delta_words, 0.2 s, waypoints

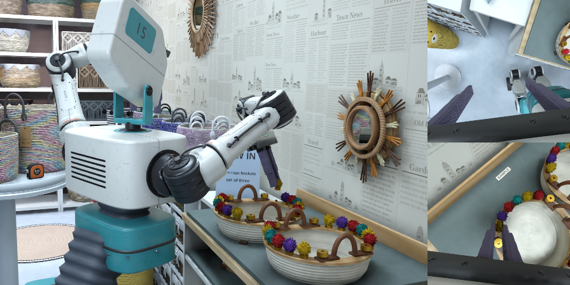R 202 331 1448, 34 92 -21, -55 1 -84, 15. L -238 118 1624, 0 100 0, 70 0 -71, 128. Base. Camera 1274, 0 14 99, 100 -2 0

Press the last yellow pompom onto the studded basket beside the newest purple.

R left 1 down 14 cw 1 close 15 L away 1 B500500500
